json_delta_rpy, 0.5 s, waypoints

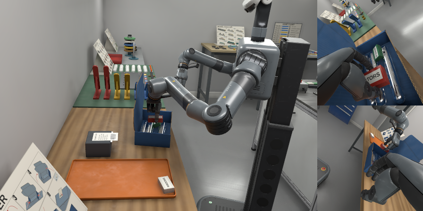R 422 -254 155, 1 14 -99, -2 99 14, 34, tips 17 21 124, 26 72 125, 6 72 124, -15 72 121. L 483 146 122, -3 3 -100, -41 91 4, 24, tips 16 -15 123, 25 -67 125, 6 -45 64, -14 -42 56. Base. Camera 173 1364 693, 22 -90 -37, -97 -26 5

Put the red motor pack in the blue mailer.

{"right": {"position": {"x": -1.0, "y": 0.0, "z": 0.3}, "rotation": {"roll": 0.1, "pitch": 0.0, "yaw": 0.0}, "grip": 0.37, "thumb": {"thumb_x": -0.1, "thumb_y": 0.1, "thumb_z": 0.0}, "index": {"index_x": 0.3, "index_y": 0.6, "index_z": 0.0}, "ring": {"ring_x": 0.1, "ring_y": 0.0, "ring_z": -0.6}}, "left": {"position": {"x": 17.8, "y": -61.4, "z": -1.0}, "rotation": {"roll": -2.1, "pitch": -1.8, "yaw": -6.5}, "grip": 0.10, "thumb": {"thumb_x": 2.9, "thumb_y": -16.3, "thumb_z": -2.2}, "index": {"index_x": -1.0, "index_y": 16.6, "index_z": -5.1}, "middle": {"middle_x": 0.0, "middle_y": -0.1, "middle_z": 0.0}, "ring": {"ring_x": 0.1, "ring_y": 0.0, "ring_z": -0.1}}, "base": {"forward": 0.0, "left": 0.1, "turn_left": 0.0}}
